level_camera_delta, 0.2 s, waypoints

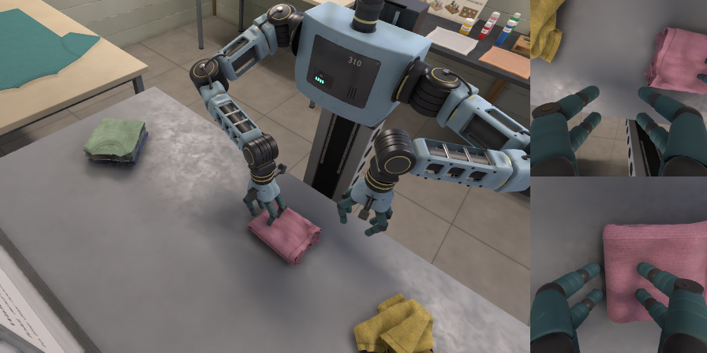R 67 760 546, 14 98 -12, 74 -19 -64, 42, tips 18 -29 131, 19 29 131, -19 29 131, -19 -28 131. L 276 621 440, 0 100 -1, -87 0 50, 44, tips 18 30 131, 19 -30 131, -19 -30 131, -19 31 131. Base. Camera 787, 6 74 67, 100 -9 0

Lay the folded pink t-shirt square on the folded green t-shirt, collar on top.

R501503500500500500499t500500500i500500500m500500500r500500500 L500500500500500500499t500500500i500500500m500500500r500500500 B500500500
